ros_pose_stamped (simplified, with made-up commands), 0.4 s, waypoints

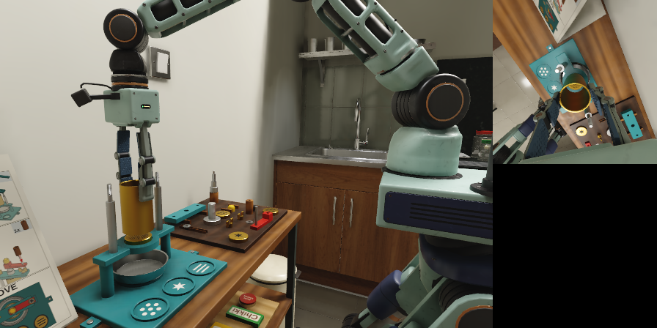R 522 326 196, 0 0 -100, 98 -21 0, 59. Base. Camera 78 727 339, 45 -88 -17, -89 -46 1
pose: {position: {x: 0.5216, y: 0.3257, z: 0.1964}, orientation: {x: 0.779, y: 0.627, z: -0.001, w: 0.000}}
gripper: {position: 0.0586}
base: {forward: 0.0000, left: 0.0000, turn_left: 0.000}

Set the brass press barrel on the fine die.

pose: {position: {x: 0.5222, y: 0.3249, z: 0.1920}, orientation: {x: 0.779, y: 0.627, z: 0.000, w: 0.001}}
gripper: {position: 0.0490}
base: {forward: 0.0000, left: 0.0002, turn_left: 0.000}
